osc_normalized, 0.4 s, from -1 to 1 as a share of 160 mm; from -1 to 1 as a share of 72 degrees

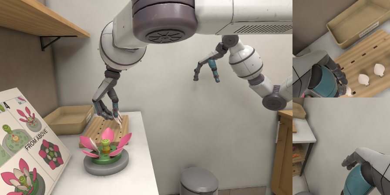R 685 -113 1021, 0 0 -100, 100 0 0, 119, tips 21 -14 152, 30 130 154, 6 130 155. L 793 468 906, -22 -27 -94, -55 -76 35, 0, tips 21 -49 153, 34 -66 155, 10 -67 154. Base. Camera 110 858 1151, 74 -64 -21, -66 -75 -2

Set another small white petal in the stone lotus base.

[0.000, 0.000, 0.000, 0.000, 0.000, 0.000, -1.00, 0.000, 0.000, 0.000, 0.000, 0.000, 0.000, 0.000, 0.000, 0.000, -0.290, 0.345, 0.335, 0.057, -0.058, -0.314, 1.00, 0.000, 0.000, 0.000, 0.000, 0.000, 0.000, 0.000, 0.000, 0.000, 0.000, 0.000, 0.000]
